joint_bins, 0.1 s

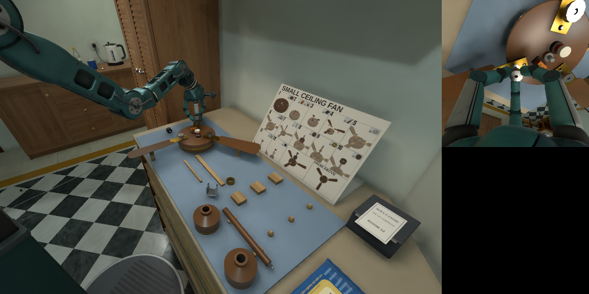R joints 3 37 70 -11 -71 -165, 626 -50 106, -6 -1 -100, -95 31 5, 17, tips 0 -16 151, 16 9 152, -14 8 151. Torso joints 769. Base. Camera -99 -572 566, 72 39 -58, 46 -89 -2

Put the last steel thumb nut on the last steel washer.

128 129 132 128 123 127 4 128 128 128 128 128 128 128 128 128 122 128 128 128
